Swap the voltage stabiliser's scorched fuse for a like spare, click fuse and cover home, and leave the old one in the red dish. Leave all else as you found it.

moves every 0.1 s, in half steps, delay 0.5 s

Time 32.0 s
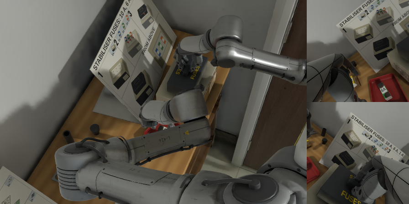C557 R517764452498600501409497540007t517539634i525563636m507563635r489563631e622737416 L492770402500600501591500459042t512490634i516409636m507453580r489456571e457691331

Rt499494499i500507499m500507499r500506500
Rt499494500i500506499m500506500
Rt499496501i500503500m499503501r500503500
R501496498t499497501i500503500m499503501r500503500
R501484498t499495500i500505500m499506500r500506500
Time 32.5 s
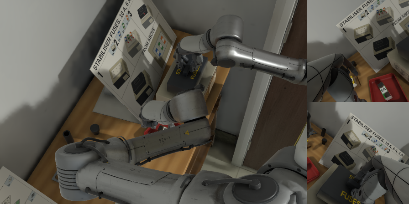C557 R517764452497600501409497541013t516536634i525565636m507566635r489566631e622737416 L492770402500600501591500459042t512490634i516409636m507453580r489456571e457691331

R501468498t499492500i500508500m500509500r500509500
R505452496t498490500i500510500m500510500r500510500
R514442495t498489500i500511500m500511500r500511500
R543446487t498489500i500511500m500510500r500510500
R571456479i500507500
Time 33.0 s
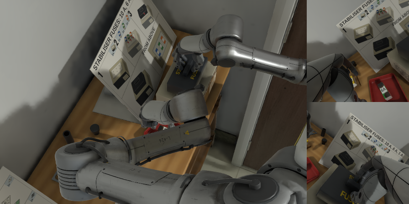C557 R517764452497600501409497541026t515530634i525572635m506573635r488572631e622737417 L492770402500600501591500459042t512490634i516409636m507453580r489456571e457691331

R584468476m500502500
R580476478
R562484482498500499500
R543490487
R520494493
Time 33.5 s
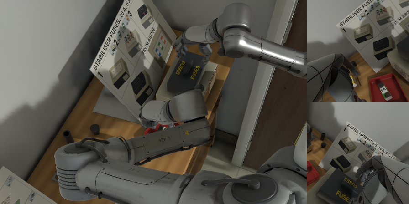C557 R523751451497600501409497541057t513515634i525588635m506589635r488588631e624735419 L492770402500600501591500459042t512490634i516409636m507453580r489456571e457691331

R506498495
hold
hold
hold
hold
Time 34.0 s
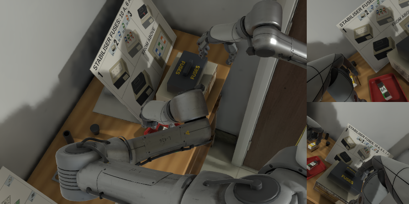C557 R539746447497600501409497541061t512512634i525589635m506590635r488590631e639735416 L492770402500600501591500459042t512490634i516409636m507453580r489456571e457691331

hold
hold
hold
hold
hold
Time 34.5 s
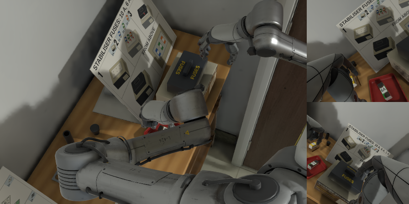C557 R539746446497600501409497541061t512512634i525589635m506590635r488590631e640735416 L492770402500600501591500459042t512490634i516409636m507453580r489456571e457691331

hold
hold
hold
hold
hold
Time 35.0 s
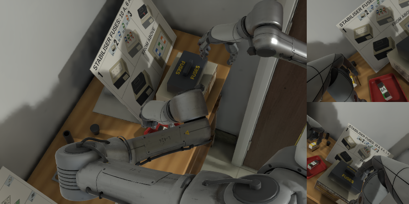C557 R539746446497600501409497541061t512512634i525589635m506590635r488590631e640735416 L492770402500600501591500459042t512490634i516409636m507453580r489456571e457691331

done
